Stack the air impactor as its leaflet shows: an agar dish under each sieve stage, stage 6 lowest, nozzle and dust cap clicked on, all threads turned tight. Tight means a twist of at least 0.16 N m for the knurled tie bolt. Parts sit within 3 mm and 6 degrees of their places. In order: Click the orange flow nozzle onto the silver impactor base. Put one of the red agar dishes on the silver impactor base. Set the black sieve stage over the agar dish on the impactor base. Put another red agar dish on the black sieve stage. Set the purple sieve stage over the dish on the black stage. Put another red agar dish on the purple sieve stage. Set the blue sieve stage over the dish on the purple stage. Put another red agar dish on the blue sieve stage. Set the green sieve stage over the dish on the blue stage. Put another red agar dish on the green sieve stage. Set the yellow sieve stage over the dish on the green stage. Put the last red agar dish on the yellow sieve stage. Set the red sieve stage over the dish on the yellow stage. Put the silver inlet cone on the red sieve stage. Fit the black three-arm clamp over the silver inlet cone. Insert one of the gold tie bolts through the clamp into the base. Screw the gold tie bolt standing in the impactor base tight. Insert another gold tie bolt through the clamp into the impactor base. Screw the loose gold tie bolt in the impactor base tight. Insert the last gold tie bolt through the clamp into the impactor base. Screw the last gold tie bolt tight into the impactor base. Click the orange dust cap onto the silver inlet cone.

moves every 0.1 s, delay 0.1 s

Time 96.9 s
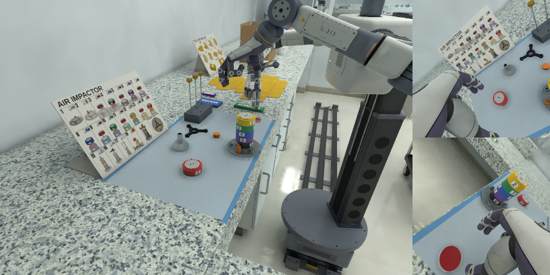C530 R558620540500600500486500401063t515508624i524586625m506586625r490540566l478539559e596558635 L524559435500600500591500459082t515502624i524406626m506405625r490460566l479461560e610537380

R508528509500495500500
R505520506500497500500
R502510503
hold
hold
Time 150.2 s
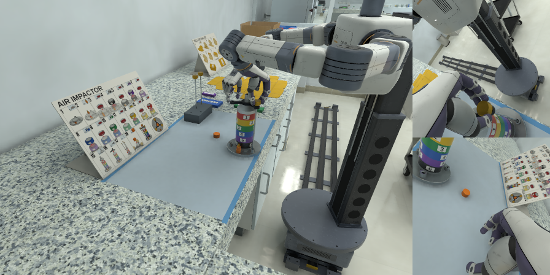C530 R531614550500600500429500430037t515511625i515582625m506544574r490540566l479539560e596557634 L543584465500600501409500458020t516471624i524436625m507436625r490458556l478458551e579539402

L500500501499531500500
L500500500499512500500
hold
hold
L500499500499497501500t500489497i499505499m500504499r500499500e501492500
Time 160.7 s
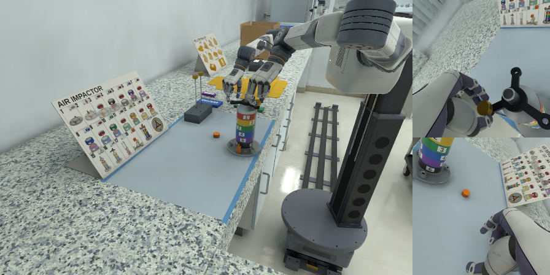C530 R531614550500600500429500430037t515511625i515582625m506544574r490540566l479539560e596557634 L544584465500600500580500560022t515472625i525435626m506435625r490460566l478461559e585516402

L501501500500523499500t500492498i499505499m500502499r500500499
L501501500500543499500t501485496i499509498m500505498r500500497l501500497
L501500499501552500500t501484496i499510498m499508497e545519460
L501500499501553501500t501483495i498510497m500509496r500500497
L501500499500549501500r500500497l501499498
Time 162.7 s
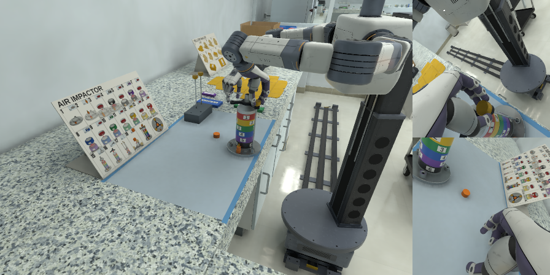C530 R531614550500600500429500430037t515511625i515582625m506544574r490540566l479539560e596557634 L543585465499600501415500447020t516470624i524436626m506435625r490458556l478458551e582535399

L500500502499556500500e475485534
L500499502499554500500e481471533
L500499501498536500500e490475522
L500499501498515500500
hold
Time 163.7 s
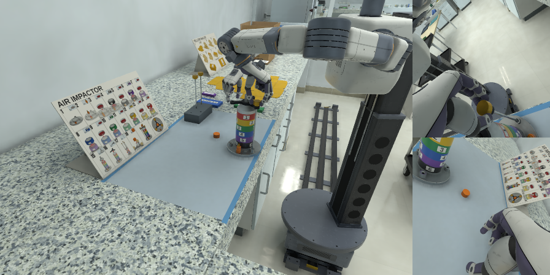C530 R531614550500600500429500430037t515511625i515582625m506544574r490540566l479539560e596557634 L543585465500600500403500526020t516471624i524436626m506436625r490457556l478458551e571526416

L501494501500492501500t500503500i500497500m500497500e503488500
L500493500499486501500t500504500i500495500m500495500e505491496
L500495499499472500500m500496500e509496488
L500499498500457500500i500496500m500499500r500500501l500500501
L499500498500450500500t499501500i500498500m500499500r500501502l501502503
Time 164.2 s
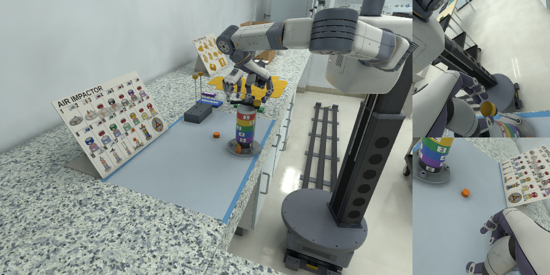C530 R531614550500600499429500430037t515511625i515582625m506544574r490540566l479539560e596557634 L543583465500600500400500494030t517475625i525431626m506431625r490458556l478458551e573522414

L500500498500448500500t499501500r500501506l501503504
L501500499500447500500i499500500r500501504l500501504
L501499500500447501500t499501500l500500503e535502466
L501499500500448501500r500500502l500500503
L501500500500447501500e540500470
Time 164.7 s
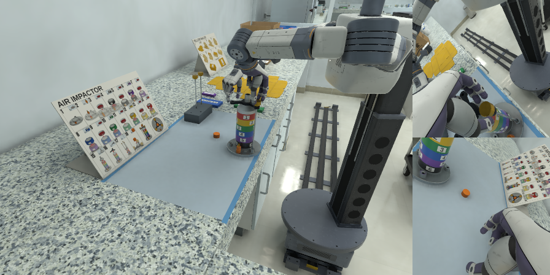C530 R531614550500600499429500430037t515511625i515582625m506544574r490540566l479539560e596557634 L543582465500600499447499415032t515476625i524429626m506430625r490459562l478460557e586525397

L501500499501447501500r500500502
L501500499501447501500r500500502l501500501e538500478
L501500500501452501500r500500502
L501499501500457501500r500500502l500500501
L500499501500459501500e518492494
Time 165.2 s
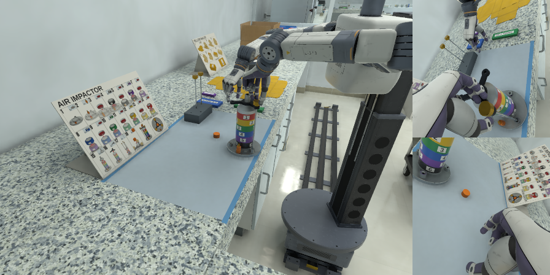C530 R532614550500600499429500430037t515511625i515582625m506544574r490540566l479539560e596557634 L544583464500600500535500406032t515477625i524429626m506430625r490459565l479461559e605525384

L500500501500461500500e511496496
L501500501500463500500e503507497
L501500501500461500500e495514499
L499500500500458501500e487512503
L499500500500455501500e478508508
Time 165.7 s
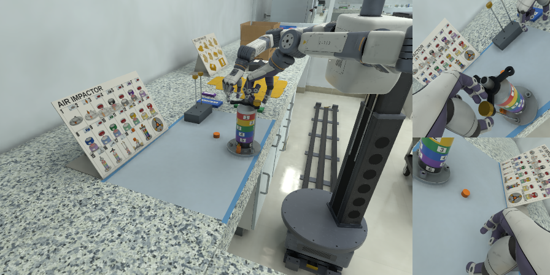C530 R531614550500600500429500430037t515511625i515582625m506544574r490540566l479539560e596557634 L544583465501600500588499452032t515477625i524429626m506430625r490459566l478461559e609526382

L499500501500452500500
L499500502500449500500
L499500502499447500500e453478536
L500500501499453500500e460476537
L500499500499471500500
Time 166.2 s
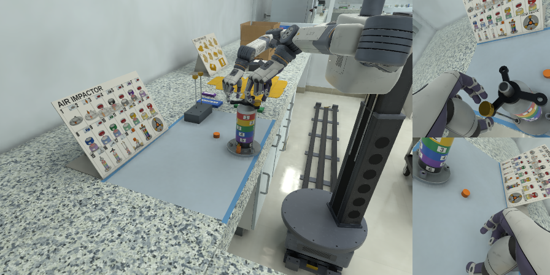C530 R531614550500600500429500430037t515511625i515582625m506544574r490540566l479539560e596557634 L544583465500600501593500538032t515477625i524429626m506430625r490459566l478461559e592524393

L500499499499488499500
hold
hold
L500501500
hold
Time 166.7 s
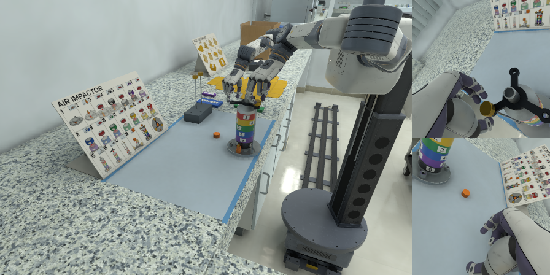C530 R531614550500600500429500430037t515511625i515582625m506544574r490540566l479539560e596557634 L544582465500600500584500554032t515477625i524429626m506430625r490459566l478461559e586520399

L500501501
hold
hold
L500501500t500498500i500503500
L500504500500502500500t500494500i500507500m500504501
L500506500500504500500
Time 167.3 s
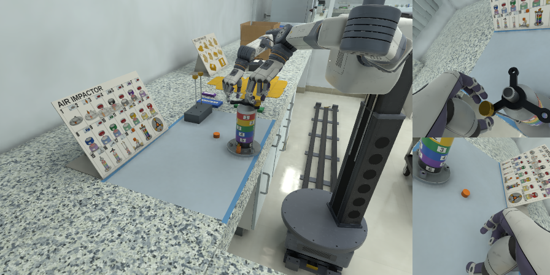C530 R531614550500600500429500430037t515511625i515582625m506544574r490540566l479539560e596557634 L544583465500600500585500553030t515476625i524431626m506430625r490459566l478461559e586520399

L500506500t500495500i500507500m500505500
Lt500500499i500501499
L500502500t500494498i499505498m500504498
L501501500500504500500t501487496i499508497m500506497r500500497l501500498
L501501500500521500500t501482495i498511497m500508497
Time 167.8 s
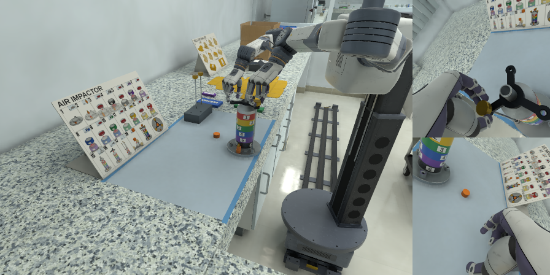C530 R531614550500600500429500430037t515511625i515582625m506544574r490540566l479539560e596557634 L543585465500600500587500550022t515472624i524435625m506434625r490459566l478461559e586521399

L501500500500541500500r500500497l501499497e535511469
L501500499501551500500t501485496i499508498r500500497
L501500499501552500500t501483495i499509497m500508497l501500498
L500500499500548500500t501484495r500500497l500500498
L500501500500545501500l500500498
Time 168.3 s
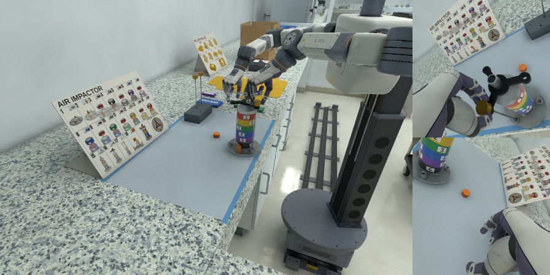C530 R531614550500600500429500430037t515511625i515582625m506544574r490540566l479539560e596557634 L544585465501600499597499477020t516470624i524436625m506434625r490459561l479460555e602527385

L500500500501543500500r500499497l500500498e517507491
L499500499501542500500
L499500499501541500500r500499498l500499498
L499500500501541500500
L499500500501542500500e485512505
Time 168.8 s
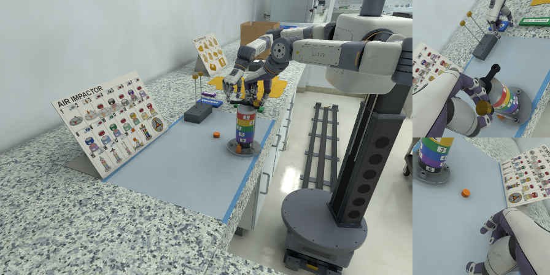C530 R531614550500600500429500430037t515511625i515582625m506544574r490540566l479539560e596557634 L544585465500600499554499416020t516470624i524437625m506434625r490458557l479459552e609532381

L499500500500544500500t501483495r499499499l500499499
L499501500500549500500
L499500501500552500500
L499500501500553499500
L499500501500553499500e459500530
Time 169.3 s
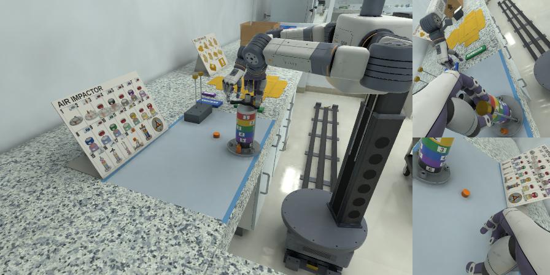C530 R531614550500600500429500430037t515511625i515582625m506544574r490540566l479539560e596557634 L544585464499600500472500404020t516471624i524437625m506435625r490458556l478458551e596536388

L499500502500553500500
L499500502499554500500e465493534
L500500502499553500500
L500500502499553500500e472494533
L500500502499553500500e477483532
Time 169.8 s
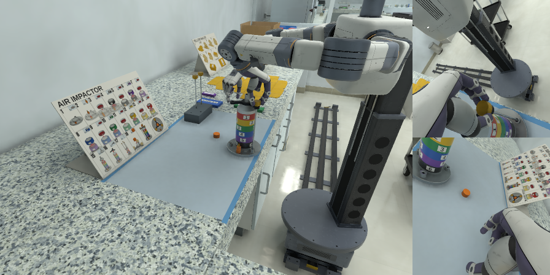C530 R531614550500600500429500430037t515511625i515582625m506544574r490540566l479539560e596557634 L543585465499600501405500468020t517471624i524437625m506435625r490458556l478458551e578535404

L500500502498544500500e484474528
L500500502498523499500t498483495i498509498m500506498r500499499
hold
hold
hold
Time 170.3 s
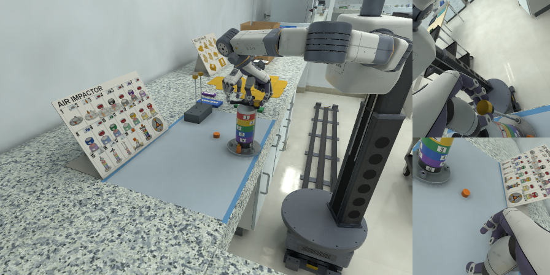C530 R531614550500600500429500430037t515511625i515582625m506544574r490540566l479539560e596557634 L543585465501600501401501517020t518470624i524436626m507435625r490457556l478458551e572528414

L501499501499499501500t498491498i499505499m500504499
L501497501499496501500t500499500i500501500m500501500
L501495501499491500500t500502500i500498500m500498500
L500493501500485500500t500503500i500496500m500496500e505496494
L500494500500471501500t500503500i500496500m500495500e511496486
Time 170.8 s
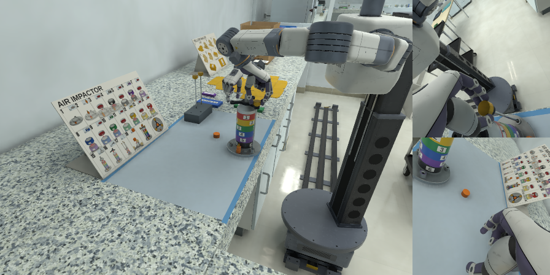C530 R531614550500600500429500430037t515511625i515582625m506544574r490540566l479539560e596557634 L543584465501600500400501508025t517473625i525434626m507434625r490457556l478458551e572528413

L500498498499457501500m500497500e518501476
L500501498500449500500t499502500i500497500r500501502l500501501
L500500498500447500500r500502506l501502505e528502468
L501500499500447500500t498501500i499499499r500501504l500501503
L501499500500447500500r500503504l501501505e537500467
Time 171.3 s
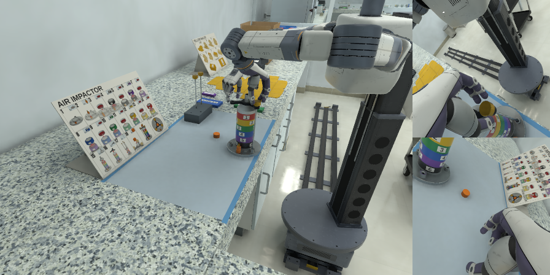C530 R531614550500600500429500430037t515511625i515582625m506544574r490540566l479539560e596557634 L543583465500600499426499433031t517476625i525429626m507430625r490459560l478460554e581528401

L501500500500448500500r500502504l501501504
L501500499500448501500
L501501499500449501500l500500502e539499476
L501500500501450501500r500499502l500500501
L501499501501453501500
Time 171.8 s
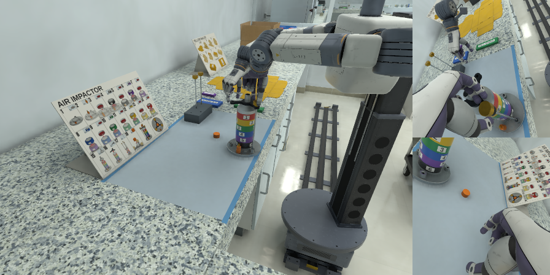C530 R531614550500600500429500430037t515511625i515582625m506544574r490540566l479539560e596557634 L543583464501600499510499401032t516476625i524429625m507430625r490461564l479461559e600528386

L501499501500457501500
L500500501500459501500
L500500500500460500500
L501500501500460500500e499501500
L500500501500458500500e490504503
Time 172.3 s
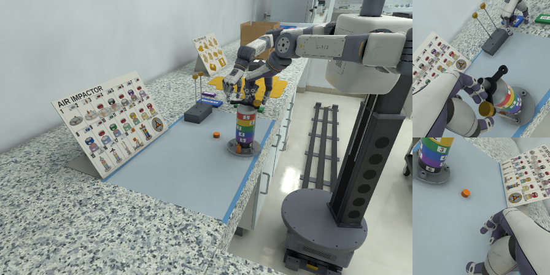C530 R531614550500600500429500430037t515511625i515582625m506544574r490540566l479539560e596557634 L544583465501600500577499436032t516476625i524429625m507430625r490460566l479461559e609527382

L500500501500455500500
L499500501500451500500
L499500501499449500500
L499500501499448500500
L499500501499448500500e455479540
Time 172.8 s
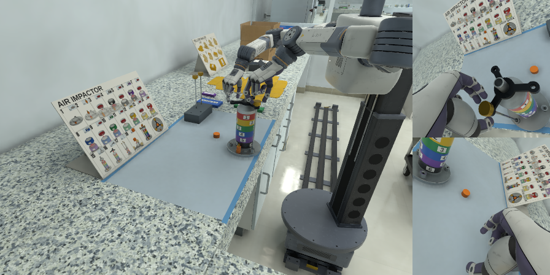C530 R531614550500600500429500430037t515511625i515582625m506544574r490540566l479539560e596557634 L544583465500600501599500516032t516476625i524429625m507430625r490460566l479461559e598524388

L500500500499458500500
L500500500499479500500
L501500500499494499500
L501500499
hold
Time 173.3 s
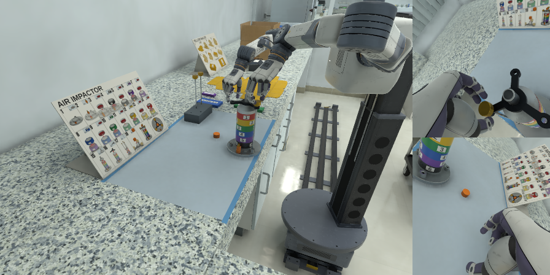C530 R531614550500600500429500430037t515511625i515582625m506544574r490540566l479539560e596557634 L544583465500600500581500559032t516476625i524429625m507430625r490460566l479461559e585518401

hold
L500504501500502500500t499494500i500505500m500505500
L500507500500504500500i500509500
L500506499t500494500i500504500m500505500
L500504499i500499500m500501500
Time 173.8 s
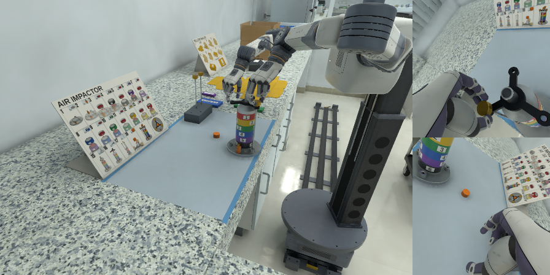C530 R531614550500600500429500430037t515511625i515582625m506544574r490540566l479539560e596557634 L543584465500600500583500556023t515472625i524435625m507433626r490460566l479461559e585519401

Lt501493498i499502499m499503499
L501501500500504500500t501486496i499506499m499506498r500500497l500500497
L500501500500522500500t501482494i499509498m499509496l501500497
L500501499500541500500t501484495r500500497e534512468
L501500498501552500500t501483495i499508498m500510497r500500497l501499498
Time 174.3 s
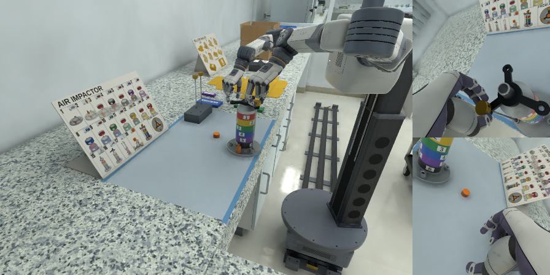C530 R531614550500600499429500430037t515511625i515582625m506544574r490540566l479539560e596557634 L544585465500600500593500538020t516470624i524436625m505434625r490460563l479461557e588521397

L500500499501554500500t500483495l501500498
L500500499500550500500r500500497l500500498
L499500499500545501500r500499497l500500498e528512484
L499500499501543500500
L499500499501542500500t498483495r500499498l500499498
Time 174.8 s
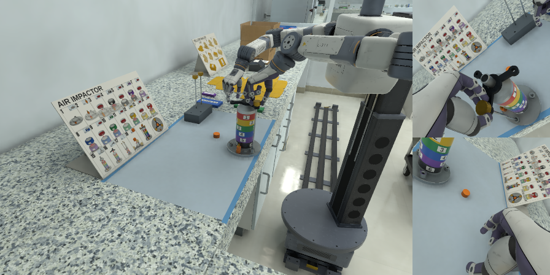C530 R531614550500600499429500430037t515511625i515582625m506544574r490540566l479539560e596557634 L544585465500600499587499451020t516470624i524436625m505435625r490459559l479460554e606529383

L499501500501540500500
L498500500501541500500r500499498l500499498
L498500500501541500500e486511505
L498501500501543499500
L498501500500548499500t498482494r499499499l500499499
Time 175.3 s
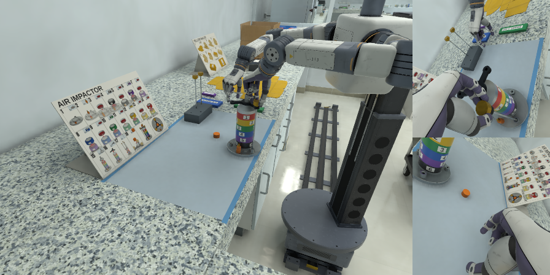C530 R532614550500600500429500430037t515511625i515582625m506544574r490540566l479539560e596557634 L544585465499600500531500405020t516470625i524436625m506435625r490458556l478459551e606533382

L498500501500552499500
L498500501500554499500
L498500502500555499500
L498500502500555499500e461499532
L499501502500555499500e463492535
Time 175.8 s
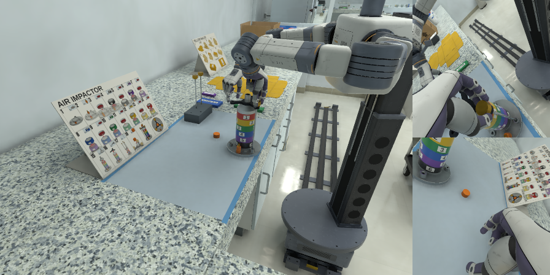C530 R531614550500600500429500430037t515511625i515582625m506544574r490540566l479539560e596557634 L543585464499600500441499419020t516470624i524436625m506435625r490458556l478458550e589536393

L499500503500555499500
L499500503499555499500e470494535
L500500503499555500500e475486534
L500500503499549500500e483474530
L500500503499529499500t497483495m501509497r500499500
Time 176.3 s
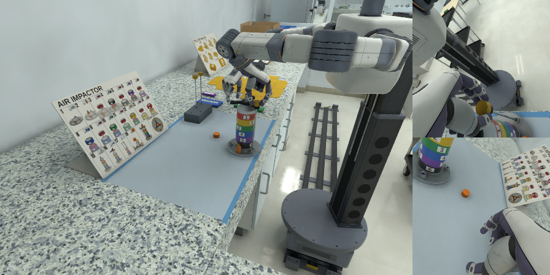C530 R531614550500600500429500430037t515511625i515582625m506544574r490540566l479539560e596557634 L543585464499600501400499504020t516470624i524436625m506435625r490458556l478458550e574531410

hold
hold
L501498502500498500500t497484495i498506498m500508497
L501497503499496500500t499493498i499503499m500504499
L501494503499491500500t501500500i500499500m499500500
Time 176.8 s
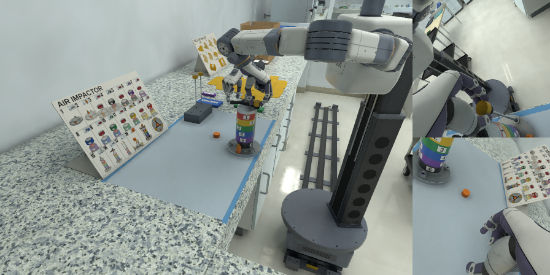C530 R531614550500600500429500430037t515511625i515582625m506544574r490540566l479539560e596557634 L543585464500600500402500519020t515470624i524436625m507434626r490457556l478458550e572527414

L501492503500485500500t501503500i500497500m500498500e504494496
L500493501500469500500t500504500i500496500m500496500e510496487
L500497500500454500500t500505500i500495500m500495500r500501502l500501501e518501476
L500500498500446500500m500497500r500502506l501502505
L501500498500445500500t500502500i500499500r500501504l500502504e529504466
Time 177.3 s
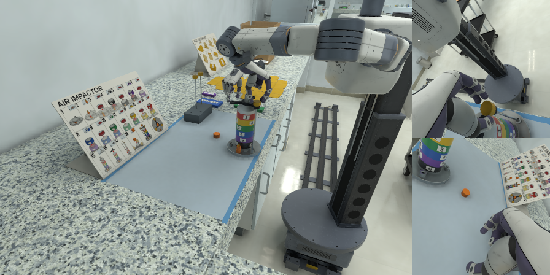C530 R531614550500600499429500430037t515511625i515582625m506544574r490540566l479539560e596557634 L543583465500600500406500466031t515476625i524430625m507429626r490458557l478459551e576526409

L501500499500444500500r500501506l501502505
L502500500500445500500r500501505l500500503e538501466
L501500500501444500500l500500503
L501499500501445501500l501500502e541501472
L501500500501447501500r500500501l501500502
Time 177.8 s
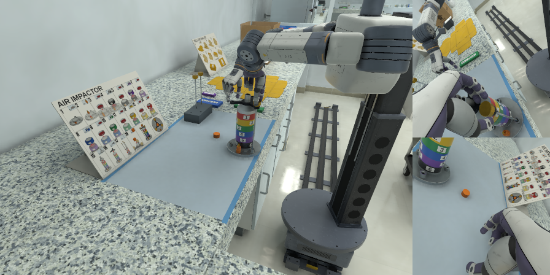C530 R531614550500600499429500430037t515511625i515582625m506544574r490540566l479539560e596557634 L543583465500600499478499402032t515477625i524430625m507429626r490460565l478460558e593528391

L501499501500450501500e533497483
L501500501500454500500l500500501
L501499501501459500500m500501500
L501500501501462501500
L501500501500462501500e505503497
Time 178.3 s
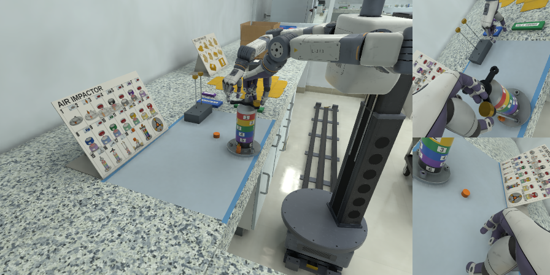C530 R531614550500600499429500430037t515511625i515582625m506544574r490540566l479539560e596557634 L544583465500600500558500418032t515477625i524430625m507430626r490460566l478461559e608527382

L500500501500460500500e496507500
L499500500500459500500e488510503
L499500500500456500500e478509509
L500500501500452500500
L500500501499448500500
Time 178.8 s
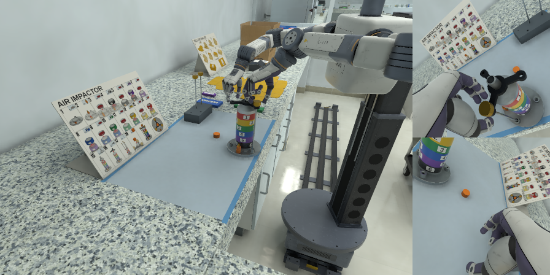C530 R531614550500600500429500430037t515511625i515582625m506544574r490540566l479539560e596557634 L544583465500600501598500481032t515477625i524430625m507430626r490460566l478461559e605530383

L499500501499448500500
L499500501499462500500
hold
hold
L501500499
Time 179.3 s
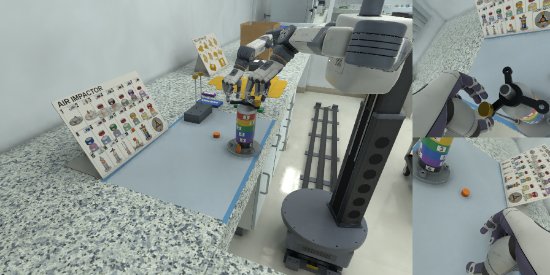C530 R531614550500600500429500430037t515511625i515582625m506544574r490540566l479539560e596557634 L543583465500600500591500541032t515477625i524430625m507430626r490460566l478461559e589526395

hold
hold
L500503501500501500500t500490500i499510500m500506500
L500506500500503500500t500489500i499511500
L500507499t500494500i500506500m500506500
